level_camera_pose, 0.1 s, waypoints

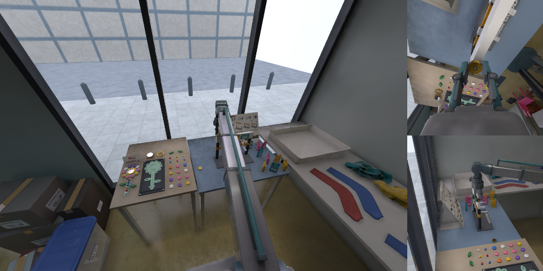R 113 596 819, 0 100 0, 60 0 -80, 28. Base. Camera 823, 0 60 80, 100 0 0
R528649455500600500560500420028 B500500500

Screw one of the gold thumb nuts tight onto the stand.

R528649455500600500454500411000
